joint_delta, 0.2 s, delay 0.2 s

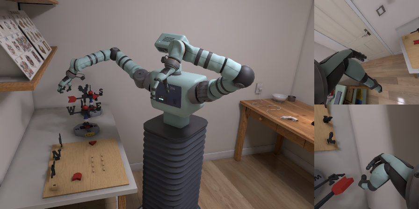R joints 57 120 -64 102 104 -61 27, 375 -615 315, -18 -32 -93, 98 -18 -13, 10, tips 14 23 90, 15 56 91, 6 36 62. L joints 117 81 -69 116 130 -108 98, 422 200 501, 0 0 -100, -100 0 0, 81, tips 13 10 103, 18 -89 104, 3 -90 105. Torso joints 298. Base. Camera 1192 785 807, -74 -58 -34, -63 78 4

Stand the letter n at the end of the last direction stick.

R508482504499519520443501t500500500i500500500m500500500 L500500500500500500500500
